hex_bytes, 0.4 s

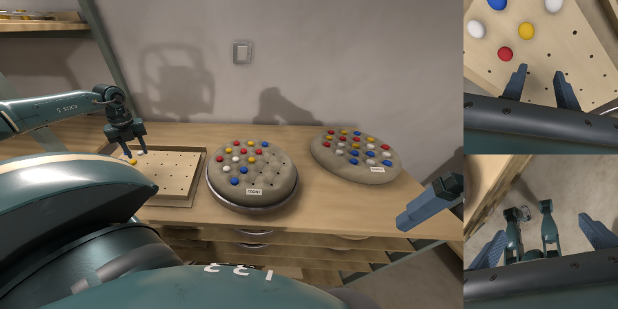R 288 206 67, 0 100 0, 80 0 -59, 110. L -354 367 448, 0 100 -1, 86 1 51, 42. Base. Head 36 40. Camera 478, 0 64 77, 100 0 0

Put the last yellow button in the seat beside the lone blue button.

8008008008008008000009B467B9C28008008009F4800800800800800
